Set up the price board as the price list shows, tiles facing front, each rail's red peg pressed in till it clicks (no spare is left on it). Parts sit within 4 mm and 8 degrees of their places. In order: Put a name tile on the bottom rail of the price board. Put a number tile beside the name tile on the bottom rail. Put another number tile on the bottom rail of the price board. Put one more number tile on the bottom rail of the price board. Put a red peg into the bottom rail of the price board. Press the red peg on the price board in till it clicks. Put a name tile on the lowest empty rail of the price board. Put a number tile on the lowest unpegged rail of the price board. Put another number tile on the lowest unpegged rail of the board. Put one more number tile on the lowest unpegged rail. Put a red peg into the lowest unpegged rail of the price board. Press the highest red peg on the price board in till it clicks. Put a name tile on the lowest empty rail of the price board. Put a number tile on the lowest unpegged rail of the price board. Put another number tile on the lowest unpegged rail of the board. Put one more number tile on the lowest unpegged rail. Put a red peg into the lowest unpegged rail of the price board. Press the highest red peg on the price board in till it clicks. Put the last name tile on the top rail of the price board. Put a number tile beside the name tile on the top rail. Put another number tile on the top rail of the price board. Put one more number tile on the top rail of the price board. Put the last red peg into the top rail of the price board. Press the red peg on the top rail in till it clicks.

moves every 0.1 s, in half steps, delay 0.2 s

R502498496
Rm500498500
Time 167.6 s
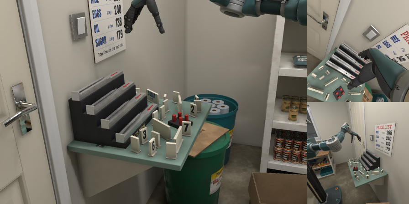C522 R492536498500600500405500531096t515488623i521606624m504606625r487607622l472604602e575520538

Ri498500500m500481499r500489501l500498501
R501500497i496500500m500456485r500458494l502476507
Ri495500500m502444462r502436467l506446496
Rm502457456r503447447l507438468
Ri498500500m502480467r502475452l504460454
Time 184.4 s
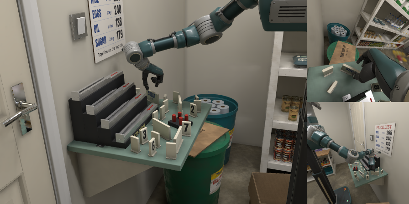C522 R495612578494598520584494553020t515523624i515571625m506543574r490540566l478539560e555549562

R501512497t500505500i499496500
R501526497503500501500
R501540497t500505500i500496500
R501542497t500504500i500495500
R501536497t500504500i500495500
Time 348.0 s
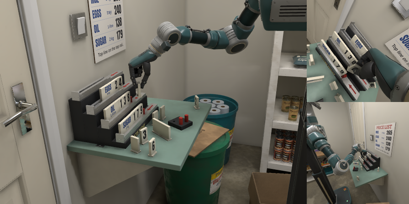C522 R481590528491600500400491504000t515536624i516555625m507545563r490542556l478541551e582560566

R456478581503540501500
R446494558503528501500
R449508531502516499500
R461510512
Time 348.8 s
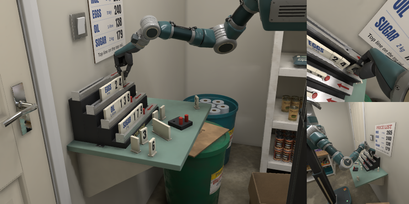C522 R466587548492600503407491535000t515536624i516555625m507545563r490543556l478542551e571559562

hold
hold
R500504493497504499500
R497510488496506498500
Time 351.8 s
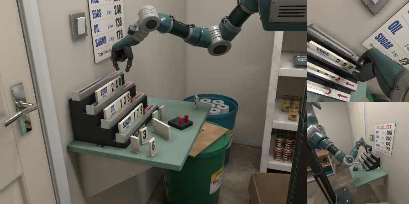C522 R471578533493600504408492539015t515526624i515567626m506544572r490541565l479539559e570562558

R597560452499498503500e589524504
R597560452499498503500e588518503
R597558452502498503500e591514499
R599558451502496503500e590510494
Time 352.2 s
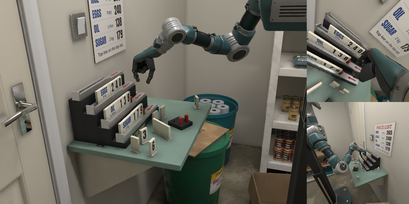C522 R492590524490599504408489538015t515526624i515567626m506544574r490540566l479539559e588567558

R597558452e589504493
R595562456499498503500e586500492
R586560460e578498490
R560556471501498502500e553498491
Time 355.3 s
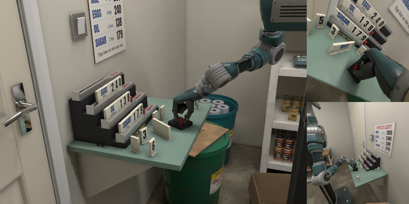C522 R521623510487599505408486535004t515532625i516558626m506544574r490540566l479539559e615570552

Rt502512497m500500497r500500497
R501496497m500500497r500500497l501501497
R499480498m500500497
R494460501500498500500m500500497r500500497l500500498e493490519
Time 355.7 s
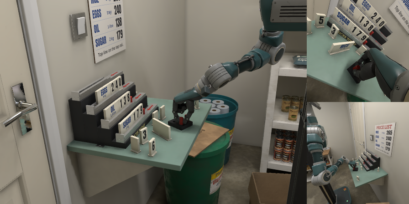C522 R521624510487599505408486535003t515532624i516557625m506544570r490540562l479539556e615570552

R473442517500492500500m500500497l500500498e474484534
R447434532500486500500e455478549
R423432547499482498500m500500497r500501498l500501498e441470557
R413434553499480498500e435464558
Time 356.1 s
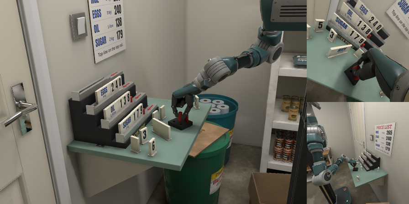C522 R518615512487599504406486532003t515532624i516557625m506544567r490540559l479540553e610567558

R411436554499478498500e434458557
R413436553499478498500m500501498r499501498l500501499e434454554
R414436555499478498500
R411436554500478500500
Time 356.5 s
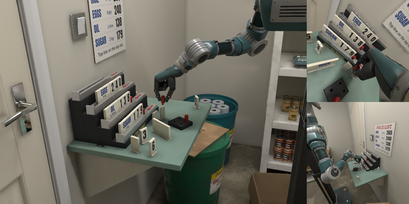C522 R500602523487599502402487518003t515532624i516557625m507544564r490541558l479540552e596559569

R411438554500476500500r500502499
R413438553500476500500
R414438555499478498500
R416446551499480498500
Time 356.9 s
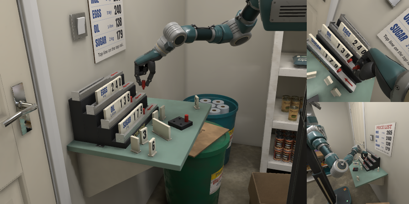C522 R482589535488599500401488502004t515532624i516557625m507545563r490542556l478541551e583550575

R436482537500484500500
R461526524500490500500
R485548509500494500500
R497542502
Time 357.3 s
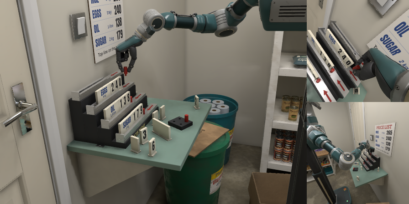C522 R466582544489599498401489489004t515532624i516557625m507545563r490543556l478541551e573545576

R502526496501500502500
hold
hold
hold
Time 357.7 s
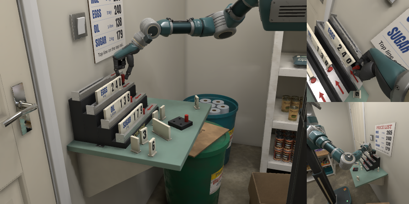C522 R465590546489599498401489487004t515532624i516557625m507545563r490543556l478541551e573546575

hold
R499504491503500498500
R497508483504500495500
R493508474
R489506467502502496500
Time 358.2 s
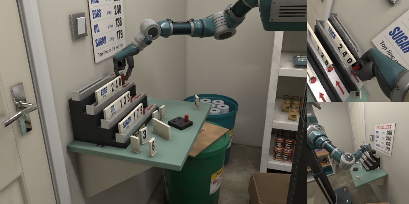C522 R465591544490600500401491487004t515532624i516557625m507545563r490543556l478541551e572547574

R489504460
R489500460
R490498464
R491496470
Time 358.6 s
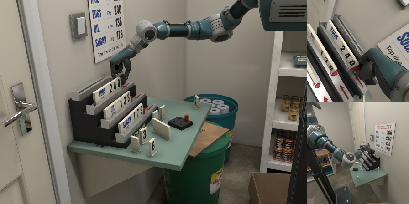C522 R462592537492600501401493488004t515532624i516557625m507545563r490543556l478541551e567549570

R494496478t502512496i501491497
R496498486
R499496491
hold
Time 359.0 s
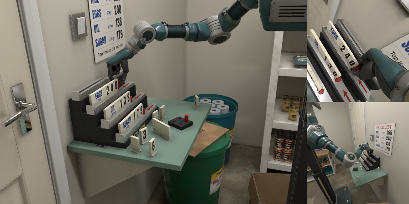C522 R461591533492600501401492488004t516533624i516558625m507545563r490543556l478541551e565550568

R503494501
R502494503
hold
hold
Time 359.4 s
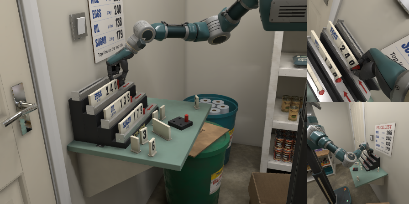C522 R461591533492600501401492488003t516533624i516558625m507545563r490543556l478541551e565550568

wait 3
R504504495499500505500t502516494i503484494
R508508493497500511500t502518494i503483494
R509510495i503482493
R505508497498500504500
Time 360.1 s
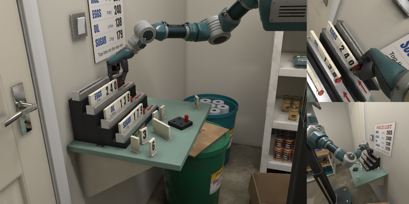C522 R461591533489599500401489488003t516534624i516558625m507545563r490543556l478541551e567551568

R501508497
R500506500
R500504500
R500504500
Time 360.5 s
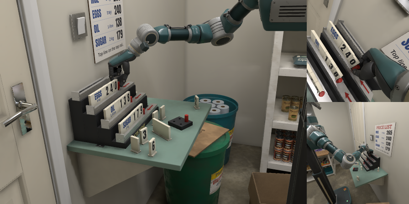C522 R461593533487599499402487488003t516534624i516558626m507545563r490543556l478541551e568552568

R499504498
R499504498
R501506497
R502508496
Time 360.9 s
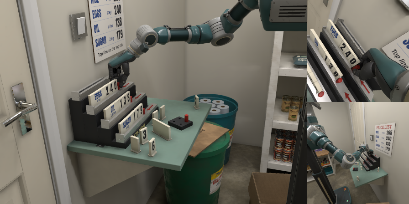C522 R461594533487599499402487488003t516534624i516558626m507545563r490543556l478541551e568552568

R505512497
R505514497
R503514498
R503510498
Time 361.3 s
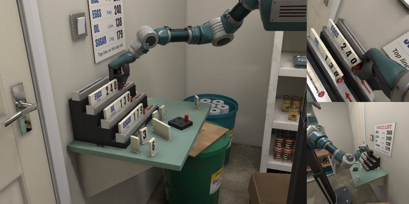C522 R461595533487599499402486488002t516534624i516558626m507545563r490543556l478541551e568552568

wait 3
R504512500t502525490i505474488
R504514500t503528488i506471486
R504516500i506470485
R504520500
R505524501
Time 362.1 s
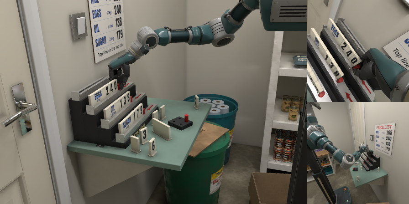C522 R461595533486599498402486488002t516535623i516558626m507545563r490543556l478541551e569552568

R505528501
R505530501
R505532501
hold
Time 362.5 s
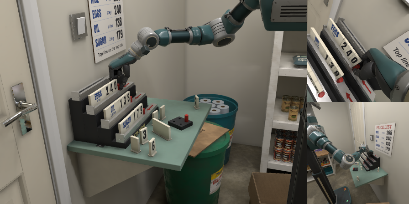C522 R461595533485599498402485488001t516535623i516558626m507545563r490543556l478541551e569553567

hold
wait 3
R502518499502500499500t501514495i503483494e502498503
R499506498500500500500t499500500i500499500
R499504498500500500500t500499500i500501500
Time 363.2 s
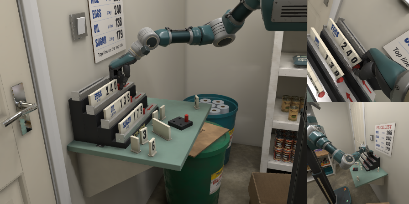C522 R461595533485599498402485488002t516535623i516558626m507545563r490543556l478541551e569552568

R501504497t500499500i500502500
Rt500499500i500502500
Rt500498500i499502500
R503504498t500494500i499507499m500498503r500498504l500499502
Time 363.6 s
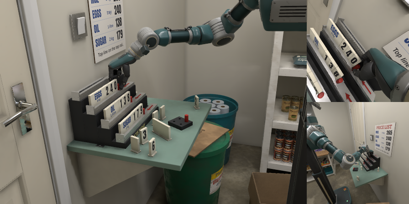C522 R461595533485599498402485488005t516533623i516561626m507545563r490543556l478541551e569552568

R503502498t499492500i499506499m500499503r500499504l500498505
R503492498t499491501i500504499m500499507r500498507
R505480497500502500500t499492501i500501500m500501505
R503468498497514499500t499497501m500500504r500500503l501500502
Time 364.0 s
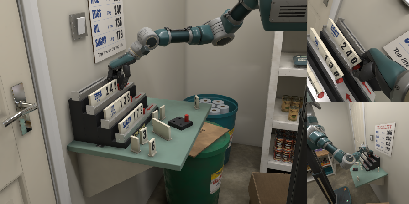C522 R461595533485599498402485488014t515527623i515567625m507544566r490541560l478539555e569552568

R502464499493528500500t500502500m500500502r500500502l501500502
R501474497490538499500t500504500m500500502r500500502
R501486497492540498500m500500502l500500502
R501494497495526499500m499500502r500500502l500500502
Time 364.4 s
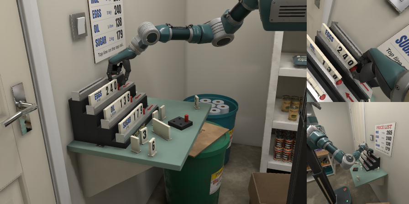C522 R461589534485599496401485505015t515525624i515567625m507544571r490541564l479539558e569553567

Rm499500502
Rm500500502
Rm500500502r500499500
R502500496500502500500t500502500i500498500
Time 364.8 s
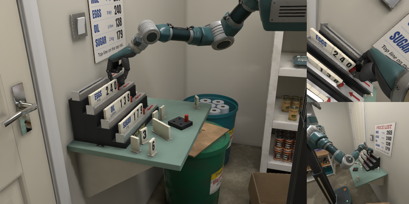C522 R461588534485599495402486517013t515527624i515567625m506544573r490541566l478539559e568555565

R504500495496516498500t500504500i500496500
R506502494492530498500i500496500
R506502494490538499500t500504500i500495500
R506502494491538501500t500503500i500495500
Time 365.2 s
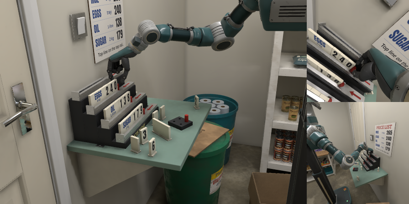C522 R462589533486599494405488527009t515530624i515564625m506543574r490540566l478539560e568557562

R505500497496524500500t500503500i500495500
R503500498498510501500t500503500i501495500
Rt500503500i501495500
Rt500503500i501495500
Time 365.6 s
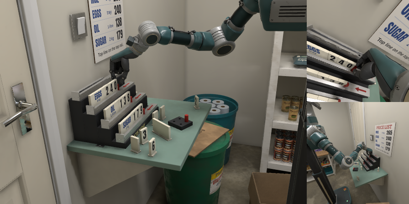C522 R462589533484598492411489544003t515533624i516558626m506544574r490540566l478539560e568560558

Rt500504500i501495500
Ri501495500
Rt500504500
R501498497t500504500i500498499
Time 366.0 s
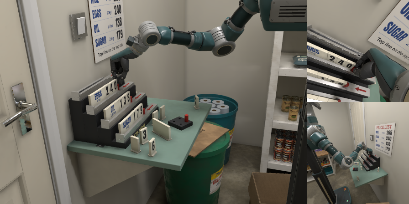C522 R462589533484598492411489545000t515537624i517553626m506544574r490540566l478539560e568560558

Rt500504500
R500500496502500499500t500505500
R498502497t500503499i500495499m500500499r500500499l500500499
R501506497t500503498i501494498m500500497r500500498l500500498
